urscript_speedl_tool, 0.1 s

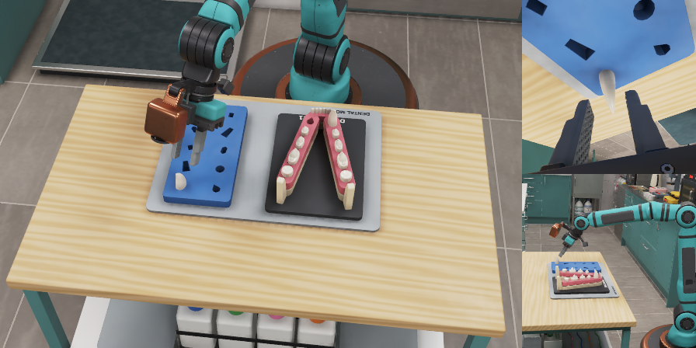R -154 1042 952, -22 87 -44, 89 0 -45, 32. Camera 1983, -1 76 66, 100 1 0

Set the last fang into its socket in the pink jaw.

speedl(in_tool([-0.007, 0.004, 0.111, 0.00, 0.00, 0.00]), a=5)
rq_move(181)
